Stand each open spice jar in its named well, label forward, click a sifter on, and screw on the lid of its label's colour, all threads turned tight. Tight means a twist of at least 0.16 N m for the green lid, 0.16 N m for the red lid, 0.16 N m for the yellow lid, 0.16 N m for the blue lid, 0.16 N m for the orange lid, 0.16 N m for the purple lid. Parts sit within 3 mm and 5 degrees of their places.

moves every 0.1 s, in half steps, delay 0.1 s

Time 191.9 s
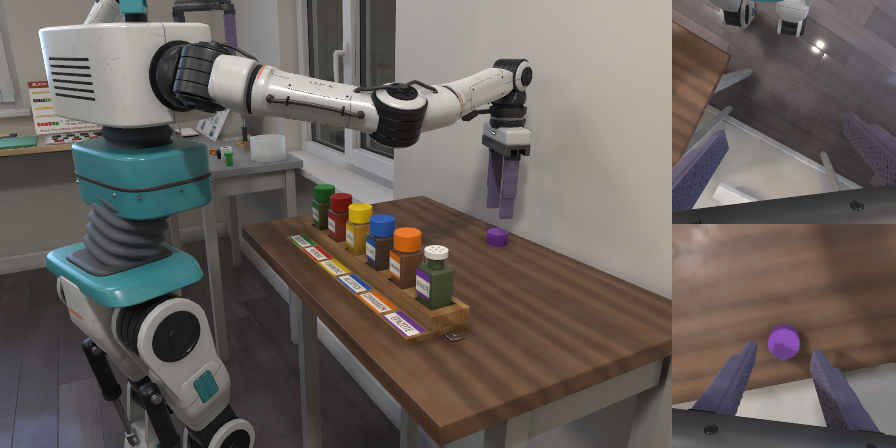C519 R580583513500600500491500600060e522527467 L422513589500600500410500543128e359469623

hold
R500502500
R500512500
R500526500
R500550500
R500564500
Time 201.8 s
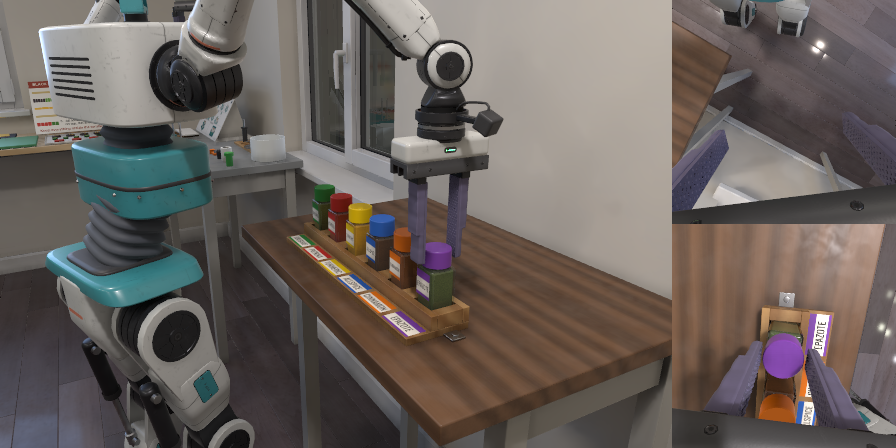C519 R533573432500600500412500452049e478455432 L422513589500600500410500543128e359469623

R500502500499386498500e478532452
R500500500500388500500
R500500500500392500500
R500500500500406500500
R500500500498426501489
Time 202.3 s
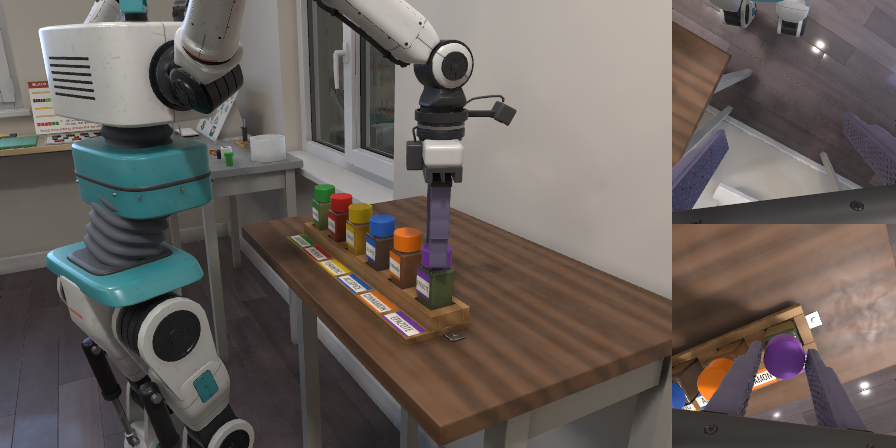C519 R533574432501600501499501400049e472464419 L422513589500600500410500543128e359469623

R502500499498458501500
hold
hold
R498500501502506499500
R498500501502528499495
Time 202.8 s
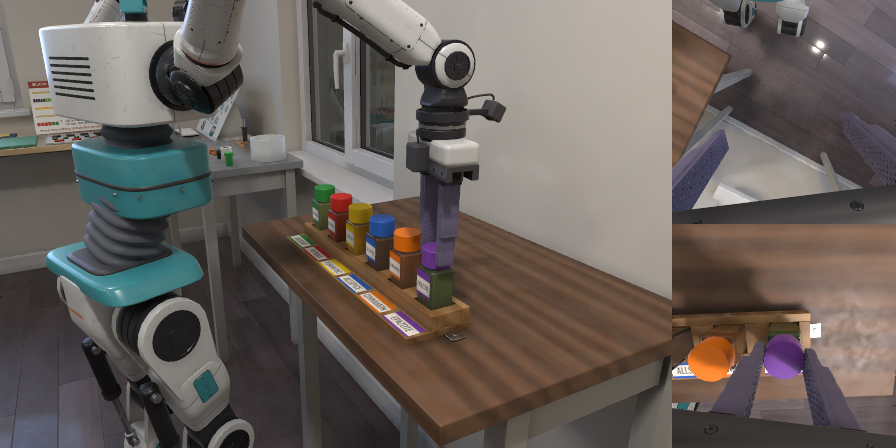C519 R533573432500600500525500403042e471466417 L422513589500600500410500543128e359469623

R498502501500554500500
R500502500500578500500
R500502500500596500500
R500502500500602500500
R500502500500602500500
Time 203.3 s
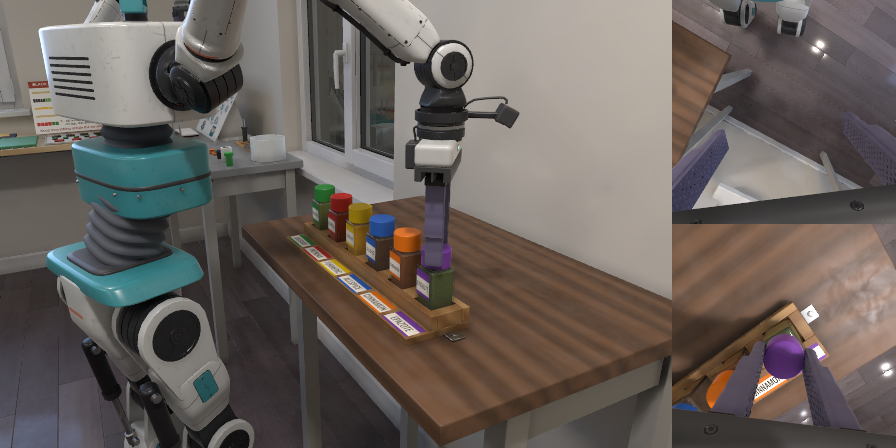C519 R533574432500600500459500409042e473461422 L422513589500600500410500543128e359469623

R500502500500602500500
R500502500500602500500e517480537
R500502500500602500500
R500502500500602500500
R500502500500602500500
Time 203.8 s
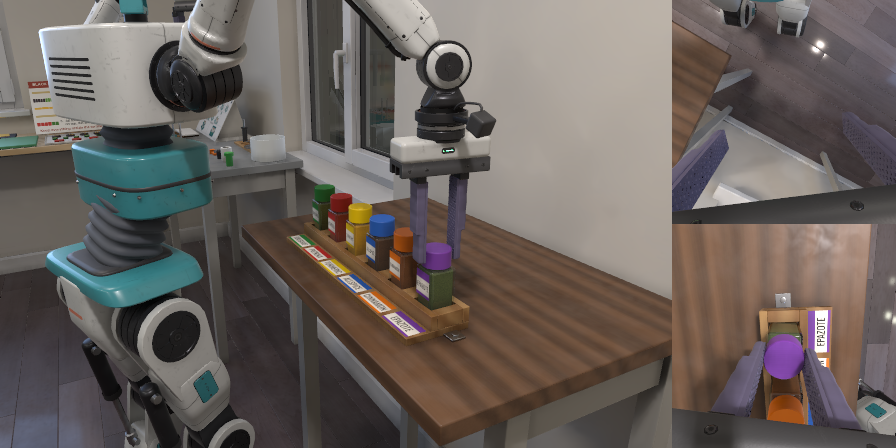C519 R533574432501600500401501483042e478455432 L422513589500600500410500543128e359469623

R500502500500598500500
R500502500500586500500
R500502500500570500500
R498502501500546500500
R497500499500526500500
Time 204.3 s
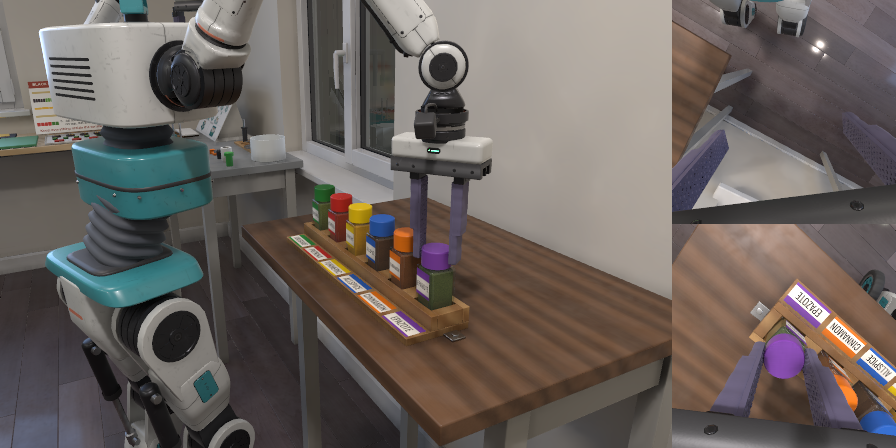C519 R533574432501600500418501557043e483451444 L422513589500600500410500543128e359469623

hold
hold
R497500499499502503518
hold
hold
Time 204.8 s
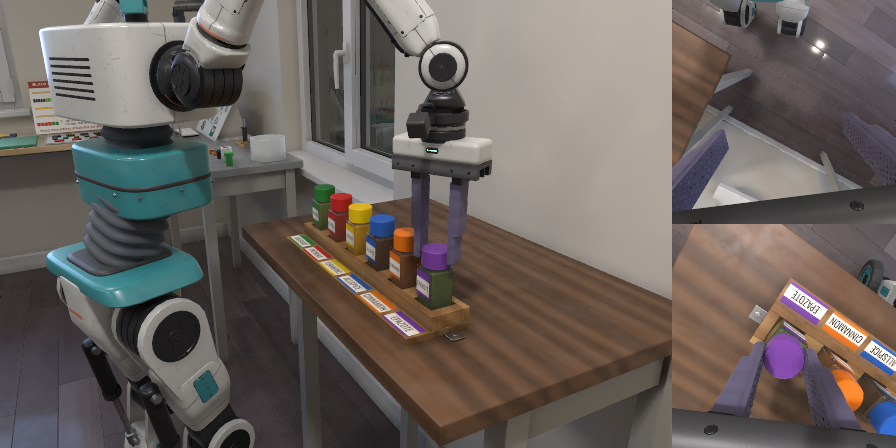C519 R533574432500600500422500563042e484451446 L422513589500600500410500543128e359469623

hold
hold
hold
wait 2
R500492500500496500500
R500478500500490500540
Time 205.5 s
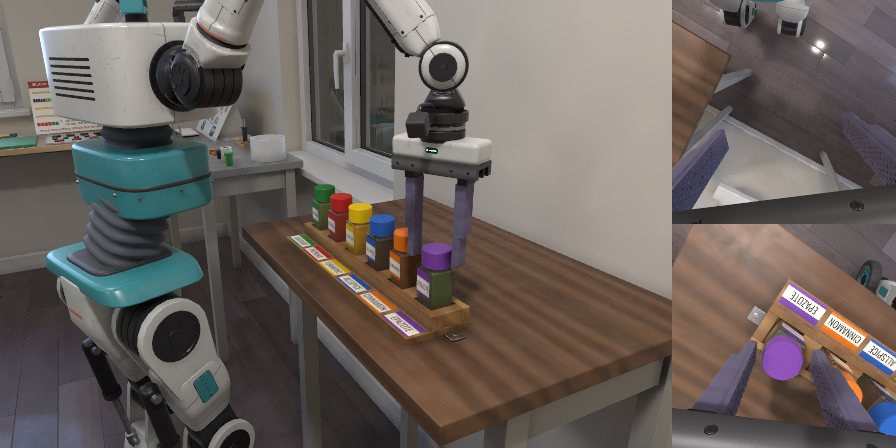C519 R533574432500600500423500563060e485451446 L422513589500600500410500543128e359469623

R501450502502480499500e450490464
R499424503502468499500e417502418
R499408498500460500500e410520406
R501406497498458501500e426532420
R501424497498460501500e451536436
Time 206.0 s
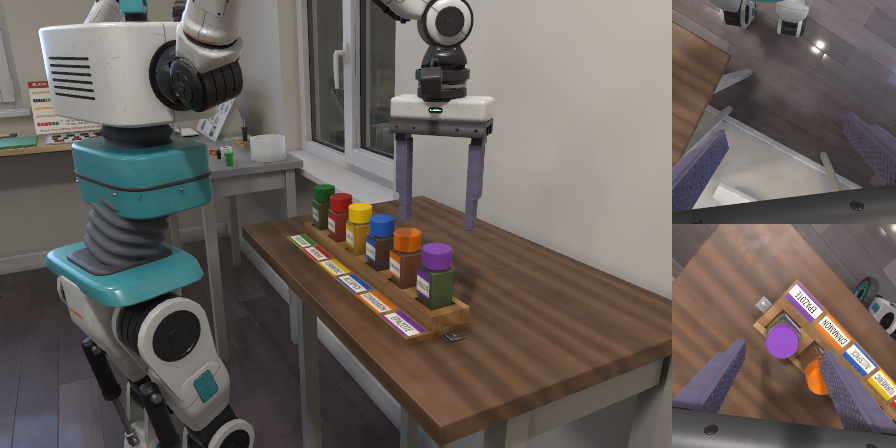C519 R533558433500600501410500543095e469451432 L422513589500600500410500543128e359469623

R500448500500464500500e473534451
R500476500501474502500e488528467
R500494500501486502500e500520481
hold
hold
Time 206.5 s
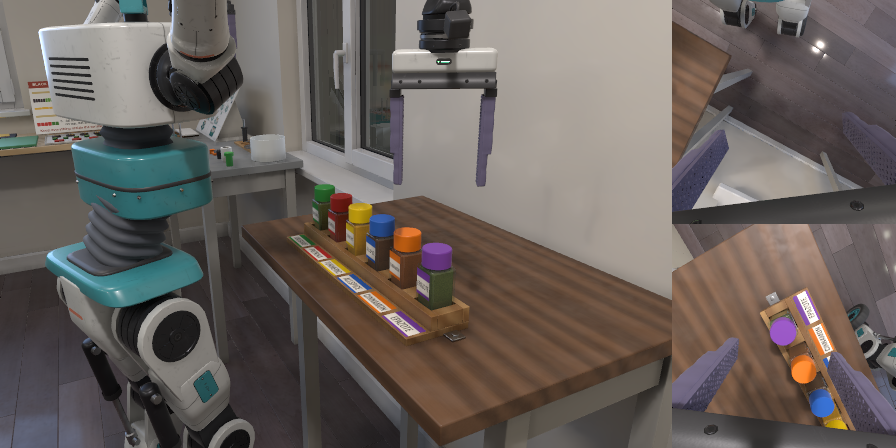C519 R533545432500600500401500517100e461459420 L422513589500600500410500543128e359469623

hold
hold
hold
hold
hold
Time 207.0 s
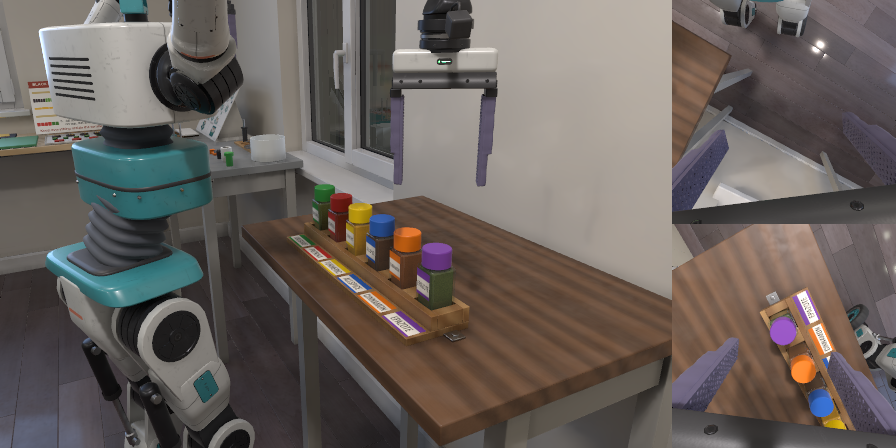C519 R533545432500600500401500516100e461459420 L422513589500600500410500543128e359469623

hold
hold
hold
hold
hold
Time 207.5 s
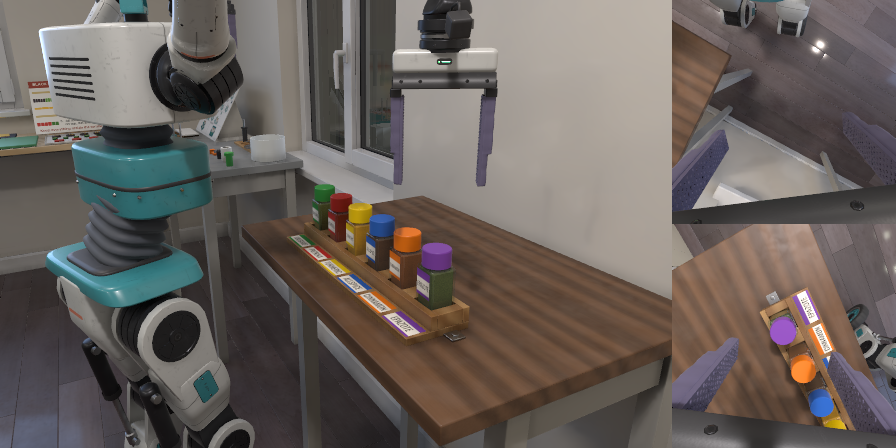C519 R533546432500600500401500516100e461459420 L422513589500600500410500543128e359469623

done
